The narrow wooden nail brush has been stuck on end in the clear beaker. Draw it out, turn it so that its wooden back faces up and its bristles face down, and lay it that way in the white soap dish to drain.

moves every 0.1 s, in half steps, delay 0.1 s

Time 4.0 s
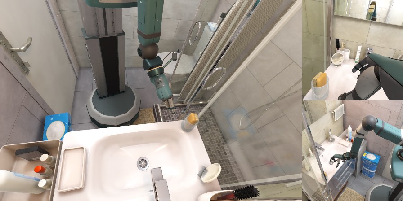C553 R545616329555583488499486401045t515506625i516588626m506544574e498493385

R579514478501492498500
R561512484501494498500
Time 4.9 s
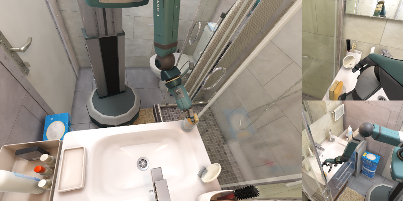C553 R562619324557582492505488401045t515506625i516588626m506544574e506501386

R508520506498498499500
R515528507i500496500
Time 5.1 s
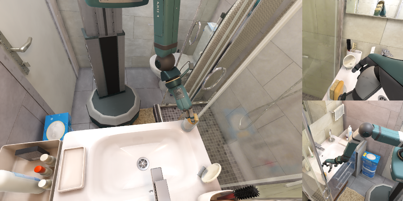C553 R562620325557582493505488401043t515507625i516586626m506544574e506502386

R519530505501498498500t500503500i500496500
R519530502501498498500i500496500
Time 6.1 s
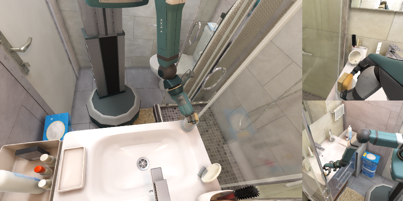C553 R568630325558581494507487401028t515515625i516572626m506544574e510512385

Rt500501500i500498500
Rt500503499i500497499m500500499
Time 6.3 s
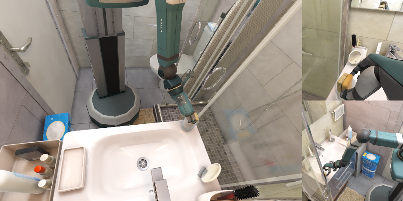C553 R568630326558581494507487401026t515516625i516571626m506544574e510512385

Rm500500497
Rt500505499i500495499
hold
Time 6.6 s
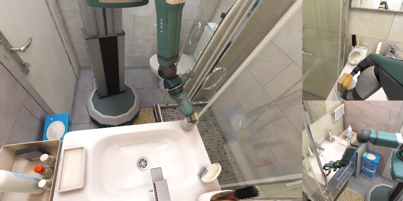C553 R568630326558581494507487401026t515516624i516571626m506544573e510512385

hold
R500492500
R500478500
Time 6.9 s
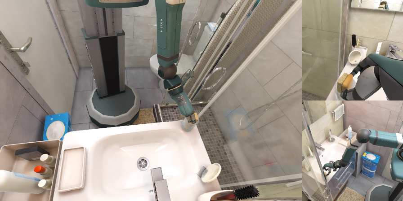C553 R568630326558581494507487401026t515516624i515570626m506544571e510512385

R500462500
R500448500
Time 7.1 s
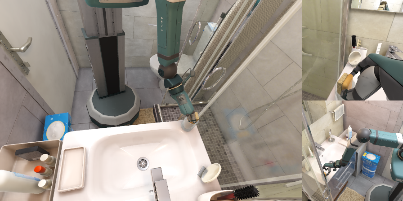C553 R568627325558581494507487401026t515516624i515570626m506544571e510510385

R500436500
R500428500
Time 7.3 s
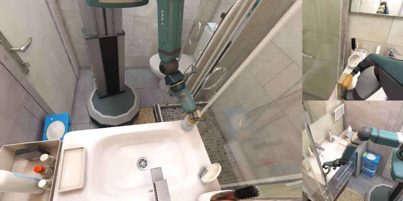C553 R568622325558581494507487401026t515516624i515570626m506544571e509505386

R496424499501502498500
R485426496500504497500
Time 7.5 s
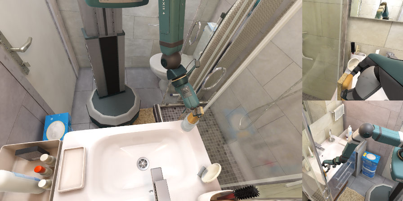C553 R568614325558581494507487401026t515516624i515570626m506544571e508499388

R466440491497510490500
R444464484496518482500
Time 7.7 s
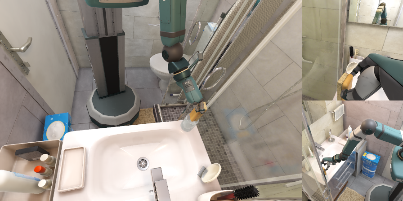C553 R567606325559580493506487401026t515516624i515570626m506544571e505492390

R429484480496522476500
R425498476494522475500
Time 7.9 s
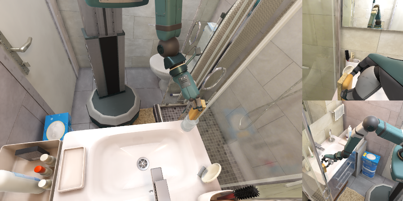C553 R561601323564576488498485401026t515516624i515570626m506544571e502489390

R422506477494524475500
R420508475493524474500
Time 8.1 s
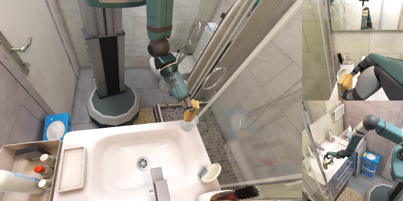C553 R553600320569569480488484402026t515516624i515570626m506544571e499489387

R417508476491524473500
R417510476491522473500
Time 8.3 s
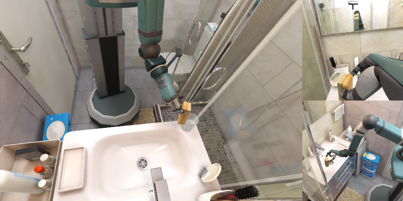C553 R542601317575559470475483405026t515516624i515570626m506544571e495494382

R416510475491522473500
R417510473490522474500
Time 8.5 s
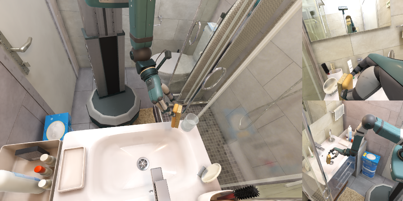C553 R535601315577553463467483407026t515516624i515570626m506544571e493496380

R417510473488522473500
R414510473488520473500
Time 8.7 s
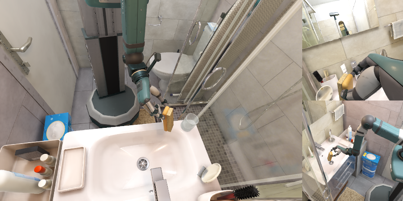C553 R526602312578543455458483411026t515516624i515570626m506544571e489500377

R414510473487520472500
R414510473485520473500
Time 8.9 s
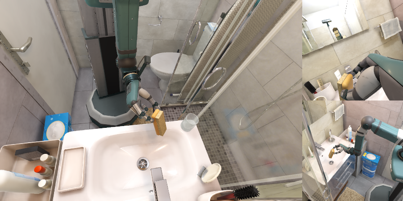C553 R517603308578533447449484415026t515516624i515570626m506544571e485506373

R413510472485518473500
R411510471484518472500
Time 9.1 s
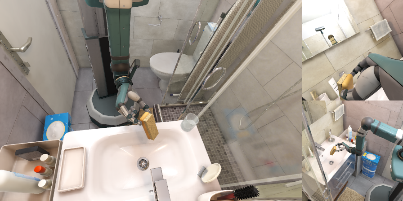C553 R508603305577522440442486420026t515516624i515570626m506544571e481511370

R414510473483516474500
R419510474483514476500
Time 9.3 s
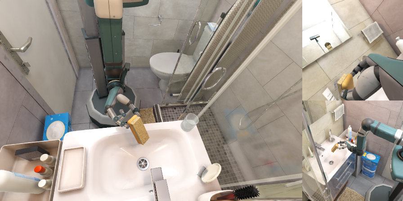C553 R499604302574510434435487425026t515516624i515570626m506544571e476518368

R429508477486512479500
R439506480488510483500
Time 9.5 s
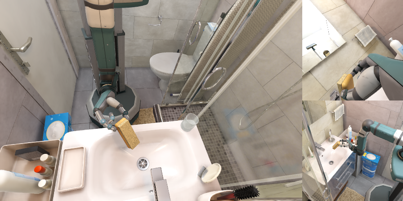C553 R490605299571499430430489429026t515516624i515570626m506544571e471524366

R457504487491506488500
R481502495
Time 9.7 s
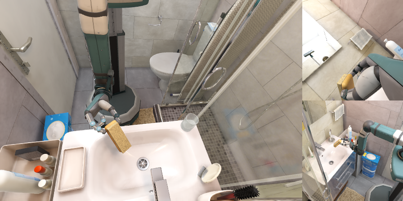C553 R483605297568490427427491432026t515516624i515570626m506544571e467528366

R493500499500502500500
hold
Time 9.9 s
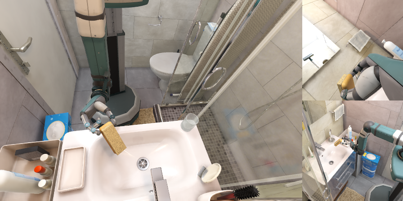C553 R481605296567488427426491433026t515516624i515570626m506544571e466530366

hold
R494502495498502499500m500500499
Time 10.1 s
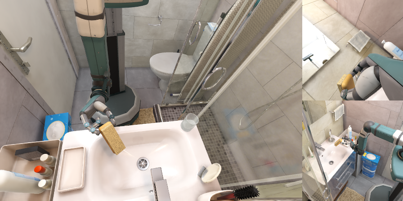C553 R481605296567488427426491434026t515516624i515570626m506544571e466529366

R481502488497504498500t501504500
R474502485496506499500
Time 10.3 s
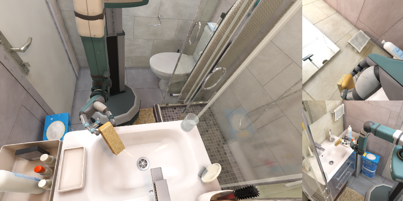C553 R479605295566487426425491434026t515516624i515570626m506544571e465531365

R470502484496506499500i500496499
R470504484497506498500m500500501
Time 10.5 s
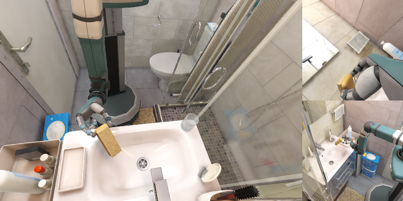C553 R477606294565486425424490435026t515516624i515570626m506544571e464531365

R471504485497506498500t500504500
R477502490i500497500
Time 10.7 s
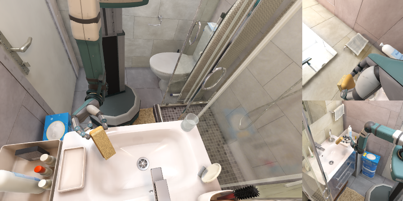C553 R474606292564484424423490437026t515516624i515570625m506544571e462533365

R488500496498502499500
hold
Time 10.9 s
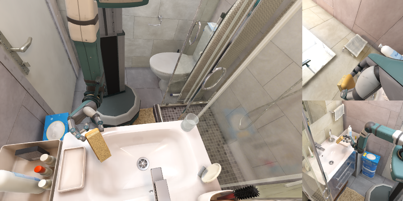C553 R471606291562483424422490438026t515516625i515570625m506544571e461534365

R500500500
hold
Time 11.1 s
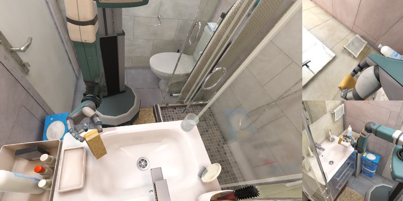C553 R471606290562483424422490439026t515517625i515571626m506544571e461534365

R496502499506502502500t501510499i501489498
R489504494515502504500t502519497i503481495m500500498
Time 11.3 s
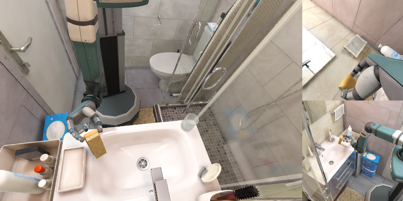C553 R471606290562483424422490439026t515517625i515571626m506544571e461534365

R483504489523504503500t502528493i504473490m500500497
R479506488529504505500i504473490m500500497
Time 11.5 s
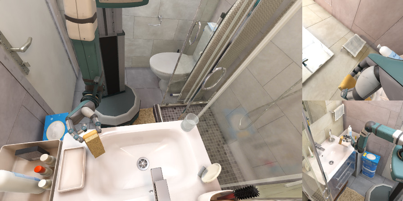C553 R470607290562488422421492439024t515518625i515570626m506544571e460532365

R476506486533504506500t502529492i504473490m500500497
R473506486535504504500i505473491m500500497
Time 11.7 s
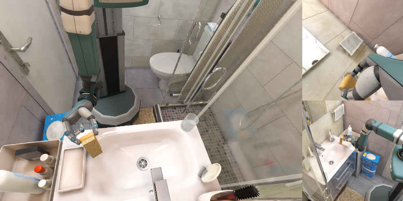C553 R468608288561497420420497440023t515518625i514569625m506544569e459527365

R474508487535504504500m500500497
R476508486535504504500
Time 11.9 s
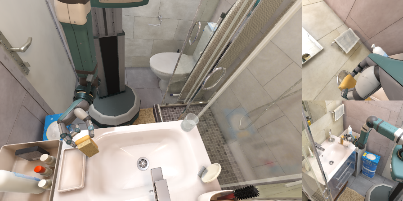C553 R465609287559509420419504441023t514518624i515569625m506544567e457521366

R474508485535504504500t504528493m500501498
R474508485535504504500
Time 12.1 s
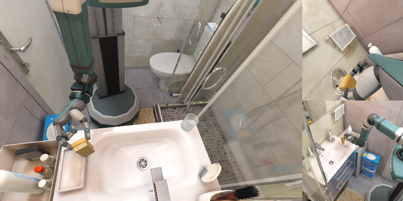C553 R462611285558520421418510443023t513519624i517569626m506544565e456515366

R474508485535502504500
R472508483536502503500
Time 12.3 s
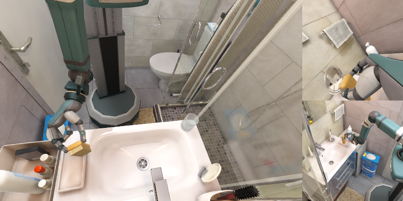C553 R459612284557531424418516446023t514519624i518569626m506545564e454510367

R472508483536502503500
R474508482536502503500
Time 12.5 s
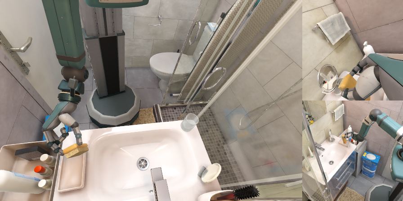C553 R456614281555544429417524450023t514519624i518569626m506545564e452505369

R472510483534502502500
R471510482534502502500t506528493m500500499
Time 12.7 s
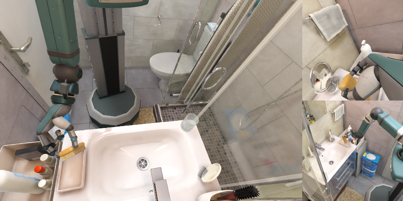C553 R454615280555551434417529453023t514519624i518569626m506545564e452504369

R469512481536500500500
R469514481536500500500
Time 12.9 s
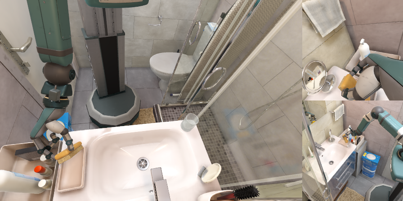C553 R450617278554561443416536459023t515519625i518569626m506545563e450503370

R466520481536500500500
R465522480532502498500
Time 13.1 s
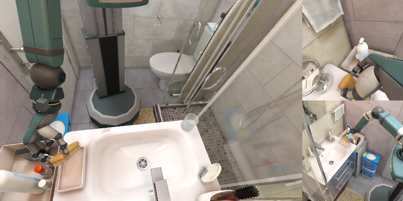C553 R447618276554567449416540463023t516518625i517569626m506545563e449504370

R466524481526502500500
R471526485518502499500
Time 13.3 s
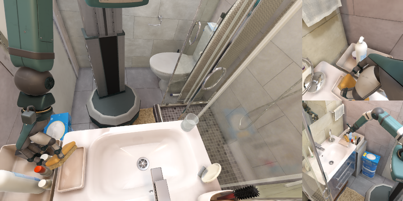C553 R444621274554572458416545469024t517518625i517569626m506545563e447508369

R479520491
hold
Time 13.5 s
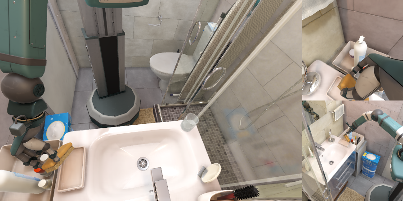C553 R441624273554575463416547472024t517518625i517569626m506545563e446513368

R497502500
hold
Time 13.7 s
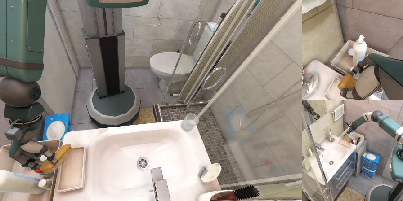C553 R440625272554576463416547473023t517518625i517569626m506545563e445515368

hold
R501508498
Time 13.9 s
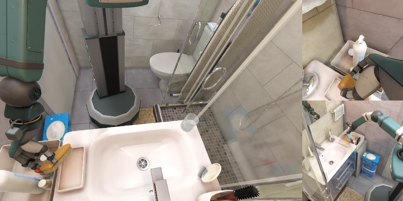C553 R440625272554575463416547473023t517518625i517569626m506545563e445515368

R503520500501502498500
R504528498502504497500
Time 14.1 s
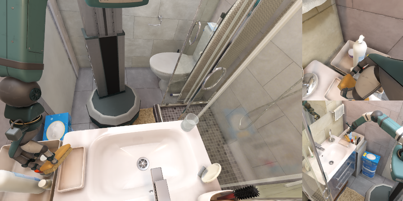C553 R440626272554575463416547473023t517518625i517569626m506545563e445515367

R505532497502504497500
R509530492
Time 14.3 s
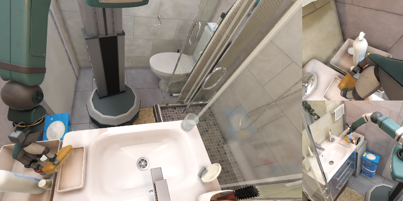C553 R440630272555575463416549475023t517518625i517569626m506545563e446520367

R514524486501498498500
R519520482
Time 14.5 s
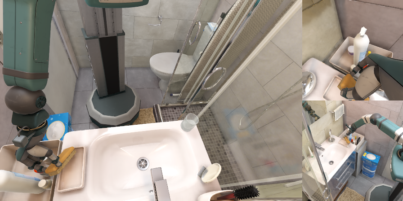C553 R441633271555575463416549476024t517518625i517569626m506545563e446522366

R520520480500496500500
R521522483
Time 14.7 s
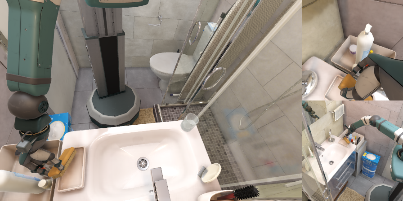C553 R443635269555575464417550475024t517518625i517569626m506545563e447527366

R521524486498498499500
R521524489497496500500
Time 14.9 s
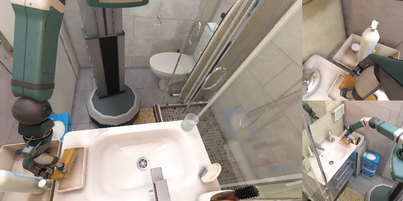C553 R446638267556575465417550474024t518518625i517569626m506545563e449533366

R519524492
R515520494500498500500
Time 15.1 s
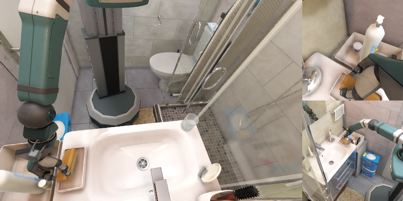C553 R448640266556575466417549473024t518518625i517569626m506545563e449535366

R511516496
R507510498
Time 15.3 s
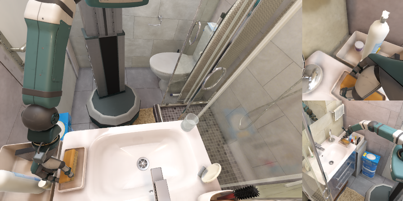C553 R449642265557575466418549472024t519518625i517569626m506545563e450539366

hold
R503502500t500528492
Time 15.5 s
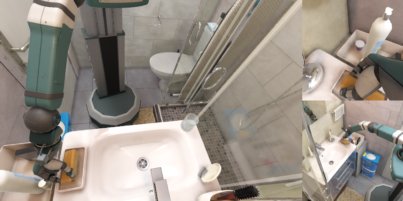C553 R450643265557575467418550472024t519518625i517569626m506545563e450540366

hold
Rt500523494i502477492
Rt498482500i500499500
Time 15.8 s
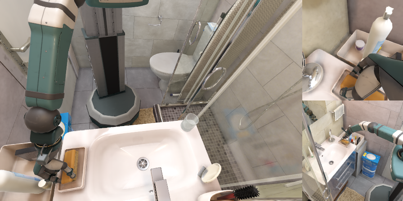C553 R450643265557575467418550472024t519518625i517569626m506545563e451541366

Rt497481500
Rt498483499i500501500
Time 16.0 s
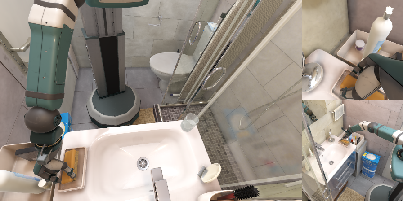C553 R450643265557575466418550472026t518515625i517568626m506545563e451541366

Rt498487498
Rt499494499
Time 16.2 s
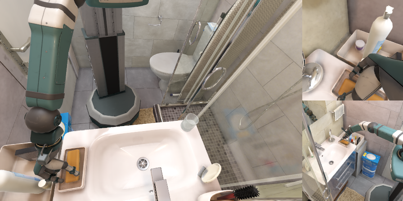C553 R450644265557575466418550472040t516501625i517568626m506545563e451541366

Rt499500500
Rt500504501
